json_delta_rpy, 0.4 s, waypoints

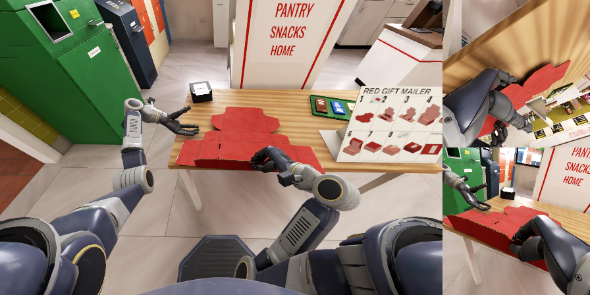R 370 -113 910, 20 52 -83, 97 3 25, 0, tips 16 42 124, 21 54 125, 4 53 125, -12 50 121, -27 50 109. L 626 130 891, 13 -98 16, 5 17 98, 96, tips 15 12 123, 21 -101 126, 4 -106 125, -13 -107 122, -28 -104 102. Base. Head 0 52. Camera 108 0 1343, 61 0 -79, 0 -100 0

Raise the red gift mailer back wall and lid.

{"right": {"position": {"x": 0.1, "y": 0.0, "z": 10.4}, "rotation": {"roll": 0.3, "pitch": 0.6, "yaw": 0.0}, "thumb": {"thumb_x": 2.4, "thumb_y": 30.9, "thumb_z": -16.5}, "index": {"index_x": -1.3, "index_y": -19.2, "index_z": -9.2}, "middle": {"middle_x": 0.7, "middle_y": -8.1, "middle_z": -5.0}, "ring": {"ring_x": 0.4, "ring_y": -3.6, "ring_z": -1.9}, "little": {"little_x": 0.1, "little_y": -0.2, "little_z": -0.1}}, "left": {"position": {"x": 0.4, "y": 0.3, "z": -4.9}, "thumb": {"thumb_x": 0.0, "thumb_y": 0.0, "thumb_z": 0.2}, "index": {"index_x": 0.2, "index_y": -4.2, "index_z": -1.6}, "middle": {"middle_x": 0.0, "middle_y": 0.5, "middle_z": 0.0}, "ring": {"ring_x": 0.1, "ring_y": 0.9, "ring_z": 0.1}, "little": {"little_x": 0.1, "little_y": 0.4, "little_z": 0.7}}, "head": {"pan": -0.1, "tilt": -0.1}}
